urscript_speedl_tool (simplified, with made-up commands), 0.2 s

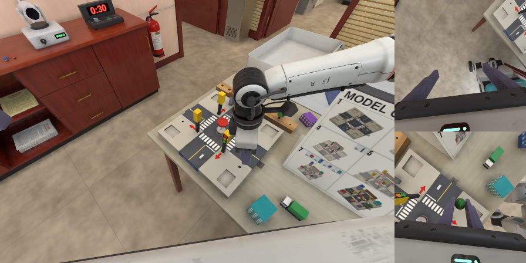R 155 455 247, 21 98 -5, -25 1 -97, 28. L -366 183 152, 0 100 0, 99 0 13, 128. Base. Camera 1347, 0 80 60, 100 0 0

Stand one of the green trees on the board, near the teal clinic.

right: speedl(in_tool([-0.036, 0.038, 0.042, 0.00, 0.00, 0.00]), a=5)
right: rq_move(254)
left: speedl(in_tool([0.000, 0.000, 0.000, 0.00, 0.00, 0.00]), a=5)
left: rq_move(0)
set_base([0.000, 0.000, 0.00])
